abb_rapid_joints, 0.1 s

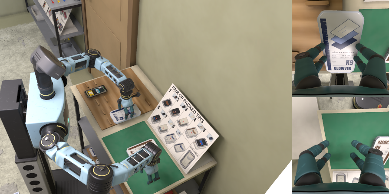R joints 108 53 -124 97 -81 70 110, 494 -283 96, 0 0 -100, -32 95 0, 52, tips 19 -34 131, 19 34 131, -19 34 131, -19 -34 131. L joints 68 45 -77 109 -106 92 -11, 442 159 83, 0 0 -100, 31 -95 0, 71, tips 19 44 131, 19 -44 131, -19 -44 131, -19 44 131. Torso joints 710. Base. Camera 247 -1001 1474, 18 66 -73, 98 -19 7
T_ROB_R: MoveAbsJ [108.0,53.1,-123.7,96.5,-81.0,69.9,110.0], vmax, fine, tool0;
T_ROB_R: g_MoveTo 52.3;
T_ROB_R: Set_thumb [18.6,-34.2,131.0];
T_ROB_R: Set_index [18.6,34.4,131.1];
T_ROB_R: Set_middle [-18.6,34.0,131.1];
T_ROB_R: Set_ring [-18.6,-33.8,131.1];
T_ROB_L: MoveAbsJ [67.7,45.4,-76.9,108.7,-105.8,92.2,-11.0], vmax, fine, tool0;
T_ROB_L: g_MoveTo 71.4;
T_ROB_L: Set_thumb [18.6,43.9,130.8];
T_ROB_L: Set_index [18.6,-43.7,131.0];
T_ROB_L: Set_middle [-18.6,-43.7,130.9];
T_ROB_L: Set_ring [-18.6,43.9,130.9];
Set_torso [709.6];
Set_base [0.0,0.0,0.0];

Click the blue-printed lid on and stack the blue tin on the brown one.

T_ROB_R: MoveAbsJ [107.9,53.2,-123.7,96.6,-81.0,69.9,110.0], vmax, fine, tool0;
T_ROB_R: g_MoveTo 52.1;
T_ROB_R: Set_thumb [18.6,-34.0,131.0];
T_ROB_R: Set_index [18.6,34.0,131.1];
T_ROB_R: Set_middle [-18.6,34.2,131.2];
T_ROB_R: Set_ring [-18.6,-34.2,131.1];
T_ROB_L: MoveAbsJ [69.3,31.9,-78.0,99.7,-107.4,93.4,-6.8], vmax, fine, tool0;
T_ROB_L: g_MoveTo 56.7;
T_ROB_L: Set_thumb [18.6,25.0,129.0];
T_ROB_L: Set_index [18.6,-11.5,126.0];
T_ROB_L: Set_middle [-18.6,-10.7,124.9];
T_ROB_L: Set_ring [-18.6,10.0,125.0];
